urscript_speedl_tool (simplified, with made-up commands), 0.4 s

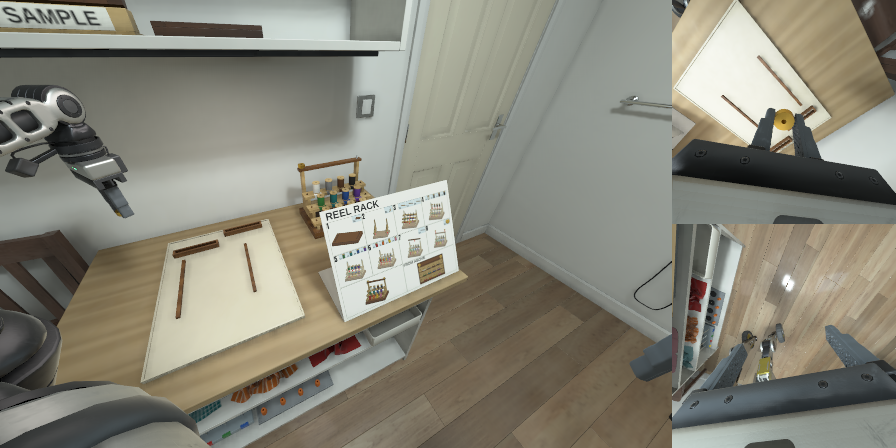R 435 308 86, 0 100 0, 90 0 -44, 110. L -481 278 422, 0 100 0, -87 0 50, 25. Base. Head 26 37. Camera 572, 0 60 80, 100 0 0

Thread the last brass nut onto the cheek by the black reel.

right: speedl(in_tool([-0.002, 0.001, 0.000, 0.00, 0.00, 0.00]), a=5)
right: rq_move(0)
left: speedl(in_tool([-0.001, -0.001, 0.001, 0.00, 0.00, 0.00]), a=5)
left: rq_move(219)
set_base([0.000, 0.000, -0.537])
set_head([0.00, 0.00])
